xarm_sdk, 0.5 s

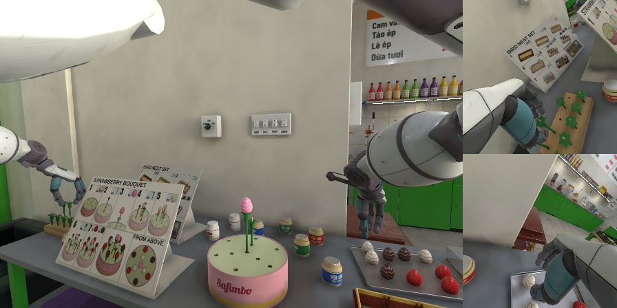R 865 -444 89, 1 1 -100, 88 -48 1, 45, tips 21 25 153, 34 90 155, 9 91 155. L 664 747 134, 0 0 -100, -80 60 0, 30, tips 22 -32 153, 34 -82 155, 9 -83 155. Base. Camera 34 -296 417, 92 37 -9, 37 -93 -2
right.set_servo_cartesian([865.1, -443.6, 88.8, 179.7, -0.6, 61.2])
right.set_gripper_position(320)
right.move_thumb(21.1, 25.4, 153.3)
right.move_index(33.6, 90.3, 155.0)
right.move_middle(9.2, 90.8, 154.6)
left.set_servo_cartesian([663.6, 747.1, 133.5, -179.8, 0.0, -127.0])
left.set_gripper_position(215)
left.move_thumb(21.5, -32.3, 153.0)
left.move_index(33.5, -82.4, 154.8)
left.move_middle(9.0, -83.2, 154.5)
base.move(0.0, 0.0, 0.0)

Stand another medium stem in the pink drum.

right.set_servo_cartesian([865.0, -443.8, 89.0, 179.7, -0.6, 61.2])
right.set_gripper_position(322)
right.move_thumb(21.0, 25.5, 153.3)
right.move_index(33.1, 90.9, 154.9)
left.set_servo_cartesian([663.7, 747.3, 118.5, -179.7, 0.1, -127.0])
left.set_gripper_position(97)
left.move_thumb(21.7, -39.7, 153.0)
left.move_index(33.5, -71.1, 154.8)
left.move_middle(9.0, -73.3, 154.6)
base.move(0.0, 0.1, 0.0)
